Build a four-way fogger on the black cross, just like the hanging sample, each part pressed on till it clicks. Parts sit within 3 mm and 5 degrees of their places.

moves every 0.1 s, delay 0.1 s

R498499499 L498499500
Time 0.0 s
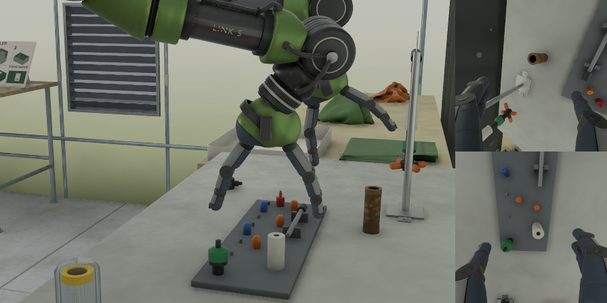C513 R513565467500600500599500484126t500425646i512574647m488574647e449482452 L554554524547588492413548514126t500575645i512426647m488426647e457491539

B500503502
B499511505
B498523511
R498498504 B498534516
L499500507 B497543521
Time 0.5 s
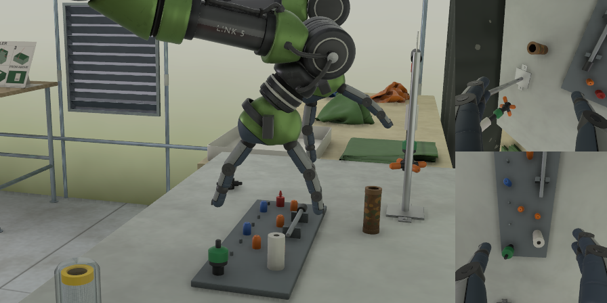C513 R514565478500600501599500487126t500425646i512574647m488574647e451481463 L554553536547588494413548512126t500575645i512426647m488426647e456491551

B496550524
B495556527
B495559528
B495559529
B495557528
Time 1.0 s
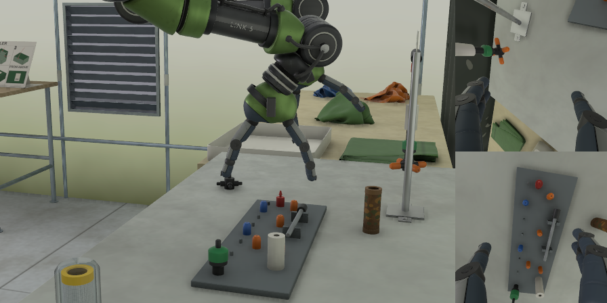C513 R517565525500600500600500497126t500425646i512574647m488574647e455481501 L550554586548588498412548503126t500575645i512426647m488426647e452491589

B496553526
B497547523
B497539520
B498530515
B499519509
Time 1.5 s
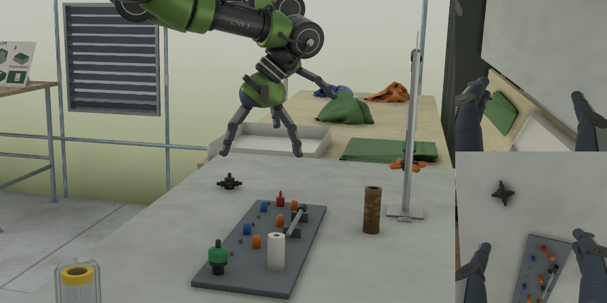C513 R516565561500600499600500505126t500425646i512574647m488574647e456481532 L544554625548588502412548495126t500575645i512426647m488426647e446491619

hold
hold
hold
hold
R497498502
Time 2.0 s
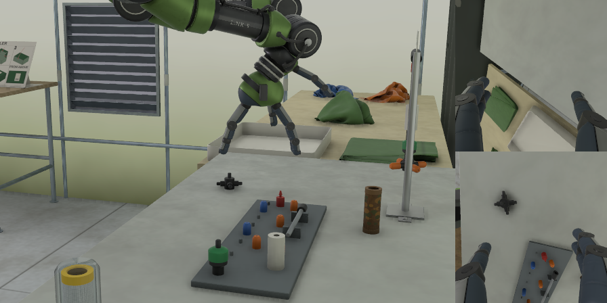C513 R516565561500600500600500506126t500425646i512574647m488574647e457481534 L544554626548588503412548495126t500575645i512426647m488426647e446491621

hold
hold
hold
hold
hold
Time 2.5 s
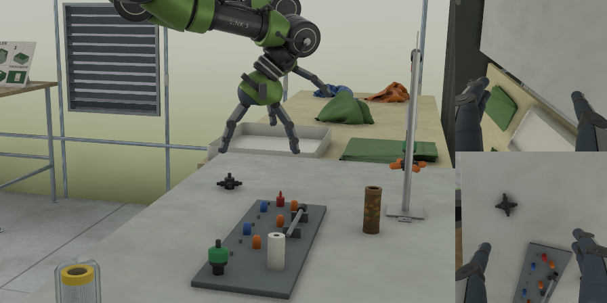C513 R515565563500600500600500506126t500425646i512574647m488574647e456481534 L544554628548588502412548495126t500575645i512426647m488426647e446491622

hold
hold
hold
hold
R499499496498496500500t500508500i500492500m500492500 L496497499499496500500t500491500i500509500m500509500
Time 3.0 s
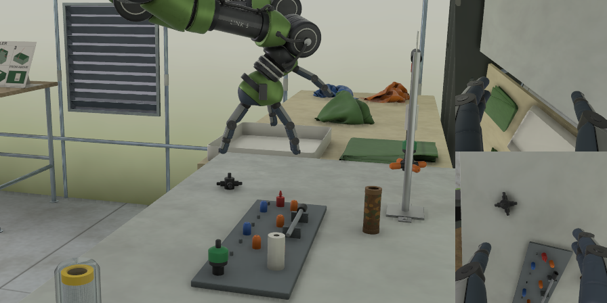C513 R516565563500600500600500506126t500425646i512574647m488574647e456481534 L544554627548588503412548495126t500575645i512426647m488426647e446491621

R501499491496492499500t500512500i500488500m500488500 L494496498498491501500t500488500i500512500m500512500
R504499486493486499500t500511500i500489500m500489500 L492493497497485501500t500488500i500512500m500512500
R506499482492481498500t500510499i500490499m500490499 L490492497496480501500t500489499i500511499m500511499
R508498479490478498500t500511500i500489500m500489500 L489490497496477501500t500489500i500511500m500511500
R507498477489477498500t500511500i500489500m500489500 L488490497495476502500t500489500i500511500m500511500
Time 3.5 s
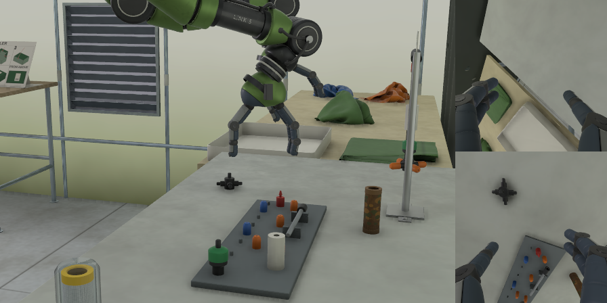C513 R518566558502600491597500524099t500441646i512557647m488557647e459477536 L541552627546589508415546475098t500558645i512443647m488443647e444493621

R508498476489477498500t500512500i500488500m500488500 L488489497495476502500t500488500i500512500m500512500
R508498475489477497500t500511500i500489500m500489500 L487490497495476502500t500488500i500512500m500512500
R508498474490477497500t500511500i500489500m500489500 L487490497495476502500t500489500i500512500m500512500
R508499473490477497500t500511500i500488500m500488500 L488490497495476502500t500488500i500512500m500512500
R509499471490477496500t500512500i500488500m500488500 L488489497495476501500t500488500i500512500m500512500
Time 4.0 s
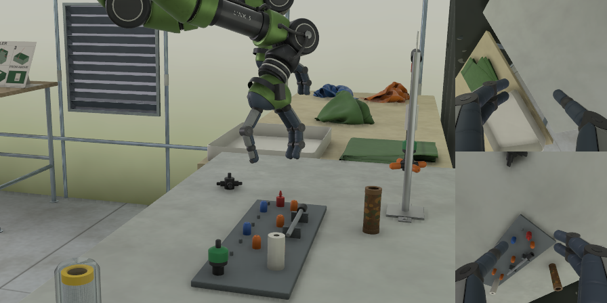C513 R522566549509598480586502551070t500456646i512543647m488543647e459476538 L537548626539591516425542448068t500543646i512458647m488458647e441495621

R510499470490476496500t500512500i500488500m500488500 L488490497495476501500t500488500i500512500m500512500
R510500468490476496500t500505499i500496499m500496499 L488491497495475502500t500496500i500503500m500503500
R511499467490476496500t500517495i500486497m500486497 L488490497495475502500t500484496i500513498m500513498
R512500465490477495500t500505499i500496499m500496499 L489489497495475502500t500498500i500501500m500501500
R512500462491477495500t500517495i500487497m500487497 L488490497495476502500t500484495i500513497m500513497
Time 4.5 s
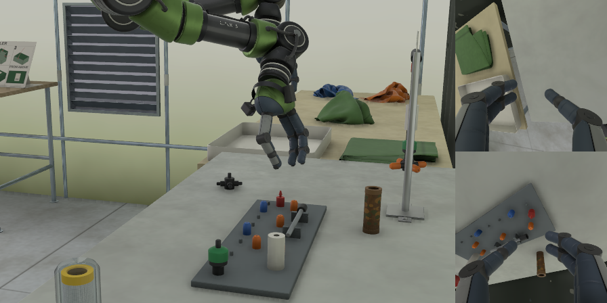C513 R528566535523593472562508578034t500475643i512526645m488526645e449489533 L532544625530593522449535421034t500525644i512474646m488474646e438497621

R512500457492476495500t500495502i500503501m500503501 L488490497495476501500t500503502i500499501m500499501
R511500451493476495500 L488490497495476501500t500503501
R508500444494476495500i500506502m500506502 L488490498495476501500
R503501437495477495500 L489490497495476502500
R494501433497479496500 L489490498495476502500
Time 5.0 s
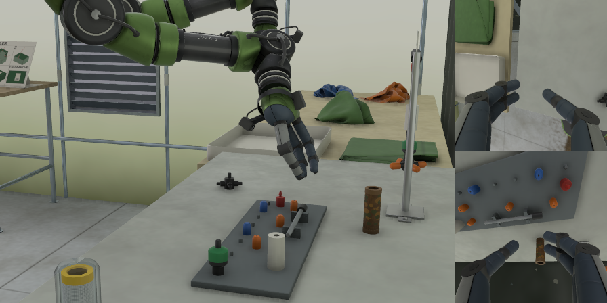C513 R533566515538589474534512593040t500471645i512528646m488528646e436502522 L528541625520595524478528407037t500528645i512473647m488473647e435499621

R485501431500482497500 L488490497495476502500
R474500432503487500500 L488490498495475501500
R465500435506492502500 L488490498495475501500
R458500440509497505500 L488490499495475502500
R453500444511502508500 L489490499495476502500
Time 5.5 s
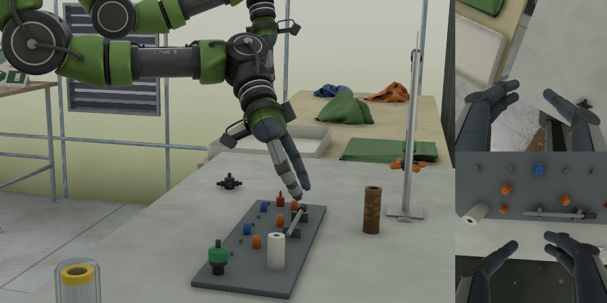C513 R523567489541590486517507598041t500470645i512529646m488529646e417511509 L523537624509597522511521403038t500528645i512473647m488473647e432501622

R452500449512507511500 L489490499495476502500
R453500453513510514500 L489490499495476501500
R457500458513513515500 L489490499495476501500
R462500462513514516500 L488491499495476501500
R466499467512515517500 L488491498495476502500
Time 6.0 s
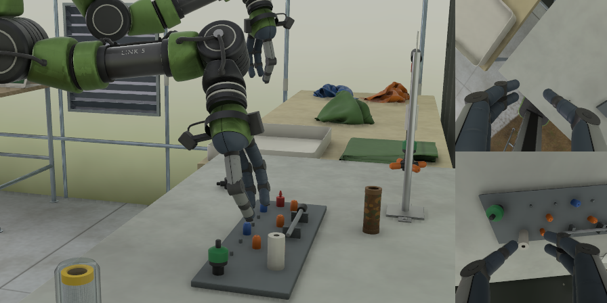C513 R505567471523597499530494595041t500470645i512529646m488529646e412513503 L519533623500599517542515411038t500528645i512473647m488473647e429503622

R470499471511515517500 L488490499495475502500
R476499477509513514500 L488490499495475502500
R482499483507510511500 L489491499495476501500
R489499490 L490492499496480501500
R494499496 L492493500497485501500
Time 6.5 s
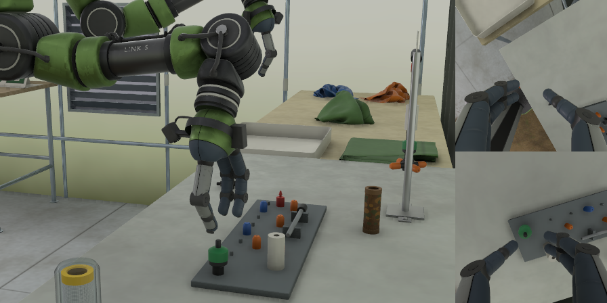C513 R495567462506599509547489588041t500470645i512529646m488529646e417511498 L514530622493599509569511429038t500528645i512473647m488473647e426505622

hold
L497498500499496500500
R499499500500501500500
hold
hold
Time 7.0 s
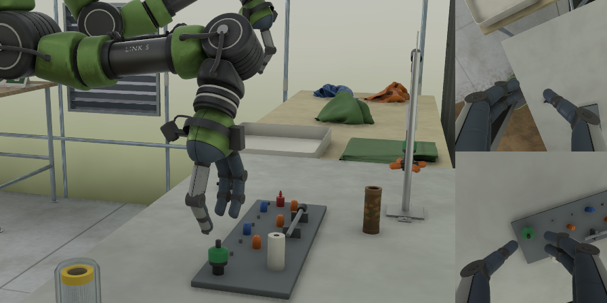C513 R495567461505599509548489587041t500470645i512529646m488529646e418511498 L513529622492599507574510434038t500528645i512473647m488473647e425505622

hold
hold
L498499501
R498499501 L497499501
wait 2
R498499500
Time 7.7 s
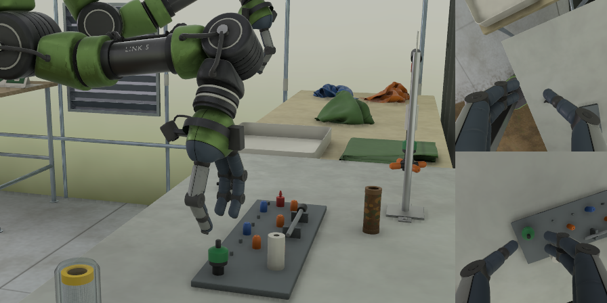C513 R495567461505599509548489587041t500470645i512529646m488529646e418511498 L513529622492599507574510434038t500528645i512473647m488473647e425506622

hold
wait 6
R500514498
R500527497
R500536497
R500533498499500500500 L499499500
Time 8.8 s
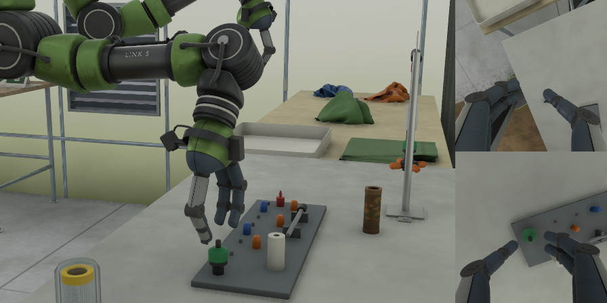C513 R495574461505599510548489587041t500470645i512529646m488529646e418510498 L513529622492599507574510434038t500528645i512473647m488473647e425505622

R499523499
hold
hold
Rt500503500i500496500m500496500
Rt500504500i500495500m500495500
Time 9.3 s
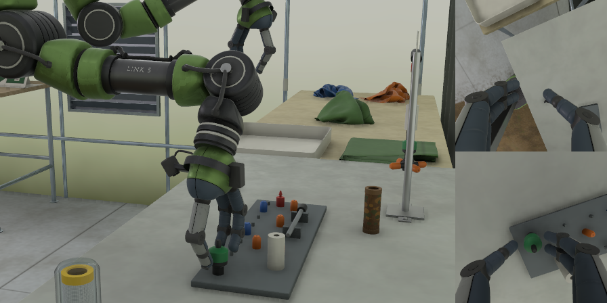C513 R495580460505599509548490587040t500471645i512528646m488528646e419510497 L513529622492599507574510434038t500528645i512473647m488473647e425505622

hold
Rt500504500i500495500m500495500
Rt500504500i500495500m500495500
Rt500504500
Rt500504500i500495500m500495500
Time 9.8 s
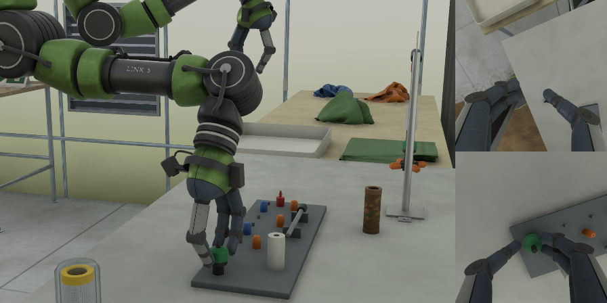C513 R495580460505599509548490587027t500477645i512521646m488521646e419510497 L513529622492599507574510434038t500528645i512473647m488473647e425505622

Rt500504500i500496500m500495500
Rt500504500i500495500
Rt500499500i500499500m500499500
Rt500513495i500490496m500490496
Rt500526487i500480491m500479491
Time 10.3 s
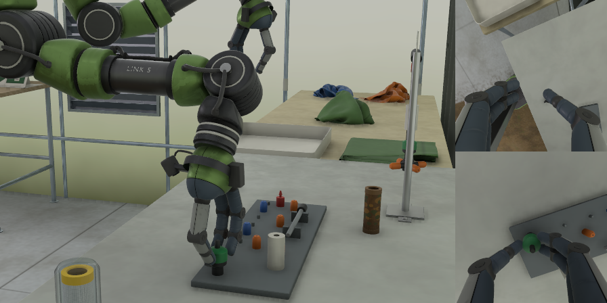C513 R495580460505599509548490587022t500478645i512518647m488518647e419510497 L513529622492599507574510434038t500528645i512473647m488473647e425505622

R499499500t500536479i500472486m500472486
R499495500t500533481
R499490503500499500500m500472487
R500484518500493500500i500472486m500471486
R501482537501487500500
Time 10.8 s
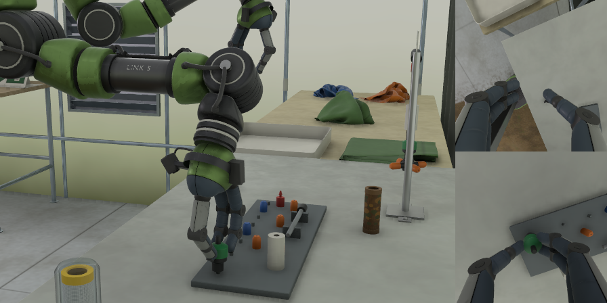C513 R495578461505599509547490588017t500483643i512517646m488517646e418511498 L513529622492599507574510434038t500528645i512473647m488473647e425505622

R502483554501481500500
R502487565501478500500
R502491569501476500500
R502494571501476500500
R502496571501476500500
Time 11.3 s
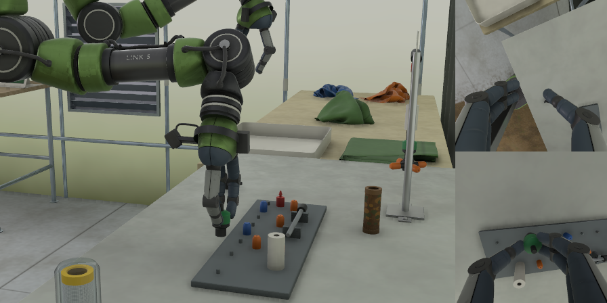C513 R496573483502599510523489597017t500482643i512517646m488517646e413512504 L513529622492599507574510434038t500528645i512473647m488473647e425505622

R502497571501476500500
R502498571501476500500
R502497571501476500500
R502498572501476500500
R502498572502476500500
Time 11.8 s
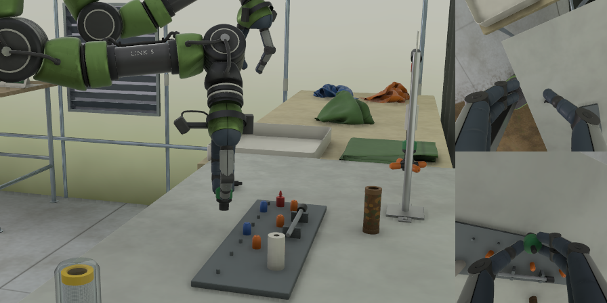C513 R498572514498599511486489598017t500482643i512517646m488517646e411513511 L513529622492599507574510434038t500528645i512473647m488473647e425505622

R502498572502475500500
R502497571502475500500
R502497571501476501500
R502497571501476500500
R502498571501476500500t500531483
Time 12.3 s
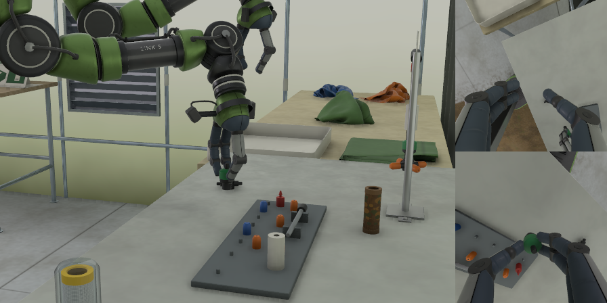C513 R499571543493599510454488588017t500482643i512517646m488517646e415511519 L513529622492599507574510434038t500528645i512473647m488473647e425505622

R502498571501476500500
R502498571501476500500
R502497569502477500500
R501497558502480500500
R500497544501485500500
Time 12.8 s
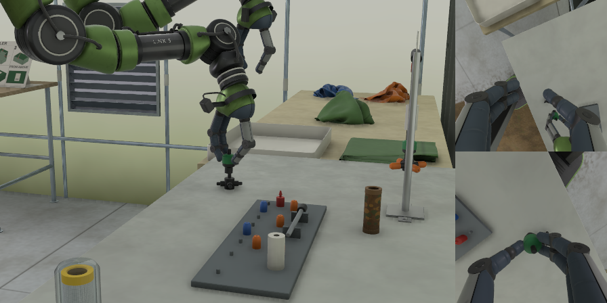C513 R501571571490599509428487568017t500482643i512517646m488517646e422507530 L513529622492599507574510434038t500528645i512473647m488473647e425505622

R500498526501491500500
hold
R499499503
hold
hold
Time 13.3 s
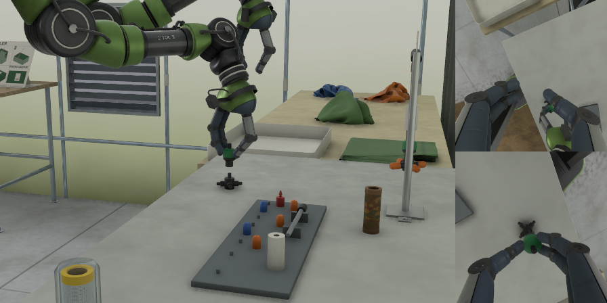C513 R501571578489599508423486562017t500482643i512517646m488517646e424505533 L513529622492599507574510434038t500528645i512473647m488473647e425505622

hold
hold
R499499498
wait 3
Rt500530484i500471486m500471485
hold
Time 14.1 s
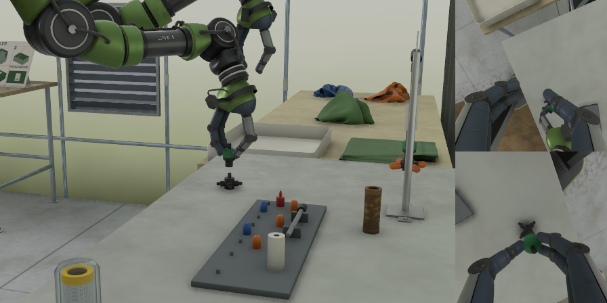C513 R501571578489599509423486562017t500482643i512517646m488517646e423505533 L513529622492599507574510434038t500528645i512473647m488473647e425505622

hold
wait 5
R500503499498500500500
R500507499497500500500
R500510499497500500500
R499512499
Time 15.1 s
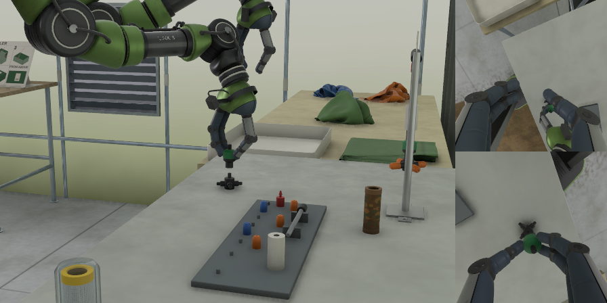C513 R501572578489599507423487563017t500482643i512517646m488517646e424505534 L513529622492599507574510434038t500528645i512473647m488473647e425505622

R499512499
R499512499
R499510499
R499507499
hold
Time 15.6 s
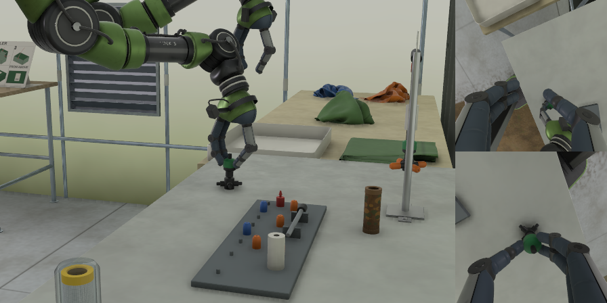C513 R501577578489599506423488563017t500482643i512517646m488517646e425504535 L513529622492599507574510434038t500528645i512473647m488473647e425505622

hold
R499503499499500500500
hold
hold
hold
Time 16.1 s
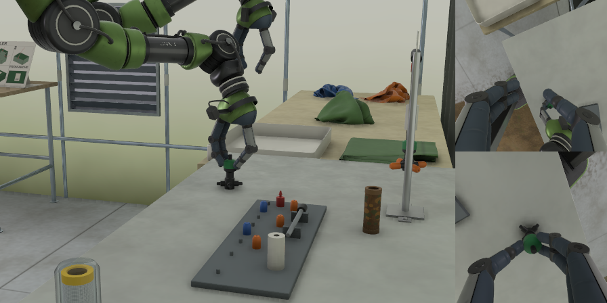C513 R501577578489599505423488563017t500482643i512517646m488517646e425504535 L513529622492599507574510434038t500528645i512473647m488473647e425505622

R498508498
R498512498
R498516498
R497520498t500532482i500473487m500473487
R497520498
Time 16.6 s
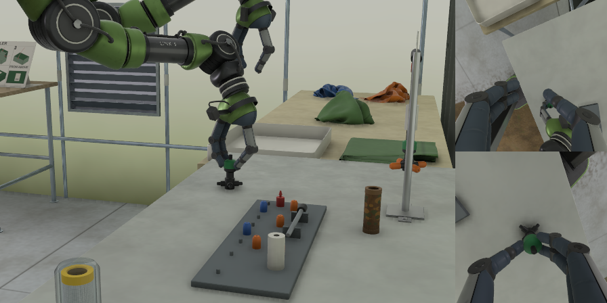C513 R501577578490599505423489563017t500483643i512517645m488517645e426503535 L512528622492599507574510434038t500528645i512473647m488473647e425505622

R498517498
R497509498
R497501499t500523489i500478492m500478492
R497500499t500508497i500492498m500492498
R497500499t500499500i500501500m500501500
